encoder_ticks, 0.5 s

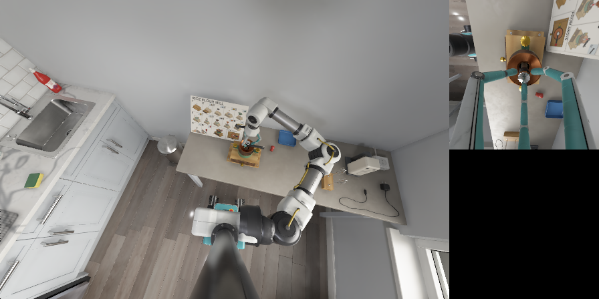R joints 86 38 -77 100 -92 101 -85, 487 -97 216, 0 0 -100, 83 -56 0, 37, tips 0 -24 199, 21 12 200, -22 13 199. Torso joints 435. Base. Camera 42 -1 1077, 40 5 -91, 11 -99 0
3023,2482,1173,3182,999,3195,1080,37,0,-24,199,21,12,200,-22,13,199,435,0,0,2048

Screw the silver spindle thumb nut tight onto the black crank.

3039,2485,1154,3182,1009,3182,297,30,0,-19,199,17,9,200,-17,10,199,433,0,0,2048
